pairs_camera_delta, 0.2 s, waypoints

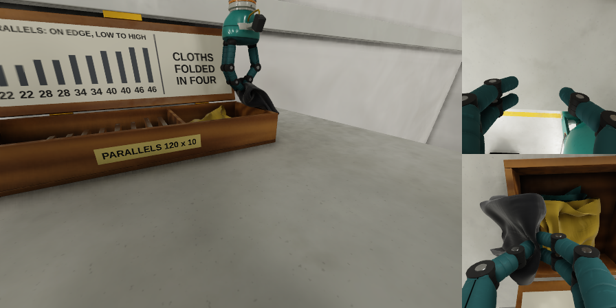R 22 -172 474, -1 92 40, -88 18 -43, 0, tips 0 -13 145, 12 4 146, -12 4 147. L -379 -8 -46, 0 91 42, 88 -20 43, 49, tips 0 33 145, 12 -32 147, -12 -33 146. Base. Head -28 24. Camera 160, 0 -91 -41

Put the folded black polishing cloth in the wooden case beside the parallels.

R: position x=-12 y=+8 z=-4 thumb thumb_x=+0 thumb_y=+10 thumb_z=-4 index index_x=+0 index_y=-6 index_z=-3 middle middle_x=+0 middle_y=-8 middle_z=-4 | L: position x=+0 y=+0 z=+0 grip=+1 thumb thumb_x=+0 thumb_y=+0 thumb_z=+0 index index_x=+0 index_y=+0 index_z=+0 middle middle_x=+0 middle_y=-1 middle_z=+0 | base forward=+0 left=+0 turn_left=+0.0 | head pan=+0.1 tilt=+0.1
